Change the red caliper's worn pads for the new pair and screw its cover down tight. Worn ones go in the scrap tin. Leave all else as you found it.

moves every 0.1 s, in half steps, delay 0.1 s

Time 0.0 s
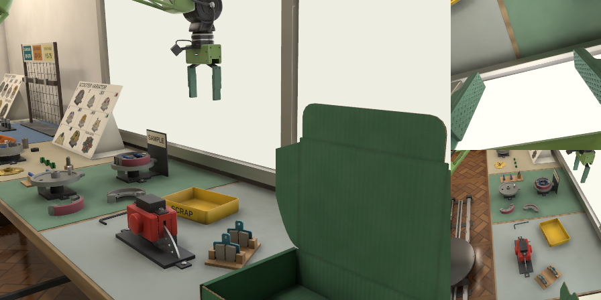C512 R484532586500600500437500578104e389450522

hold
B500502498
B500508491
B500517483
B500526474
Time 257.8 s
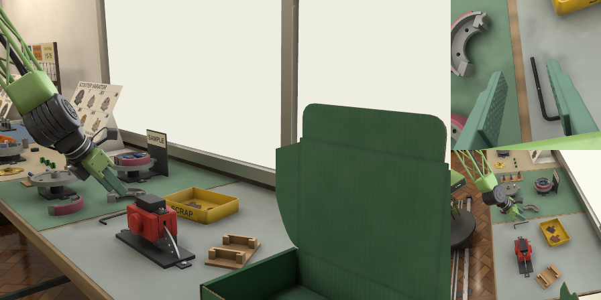C512 R434583524543579543570501428044e338441507

R462412502500500500540
R464420503500500500531
R472440500
R482464499
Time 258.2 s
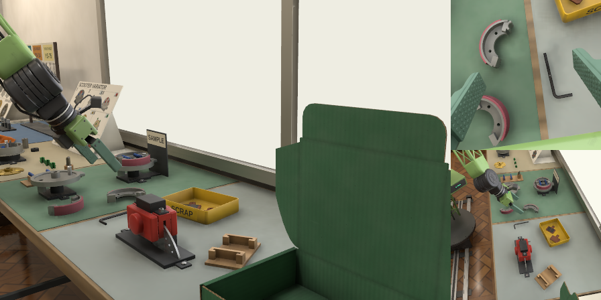C512 R426563525543579543570501428104e322430509

R494486499
R499494502
hold
hold
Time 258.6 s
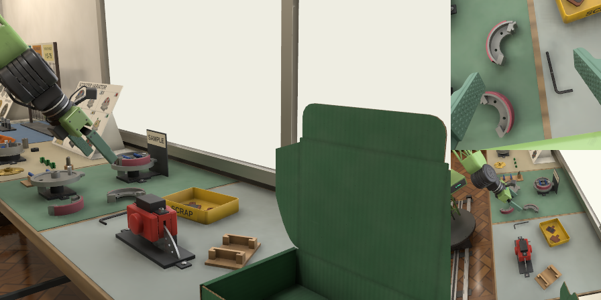C512 R424560525543579543570501428104e317427510

hold
hold
hold
hold
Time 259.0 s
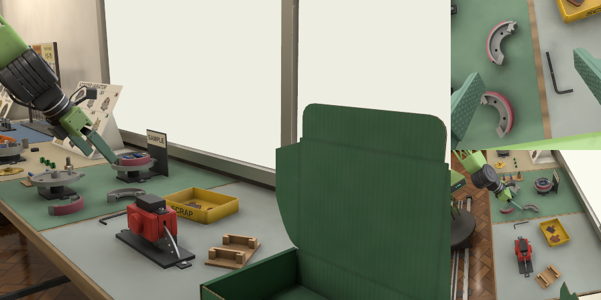C512 R424560525543579543570501428104e317427510

hold
hold
hold
hold
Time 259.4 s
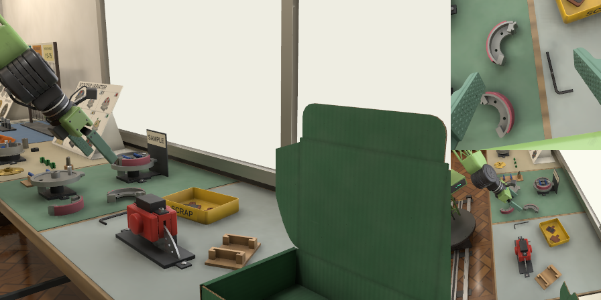C512 R424560525543579543570501428104e317427510

done
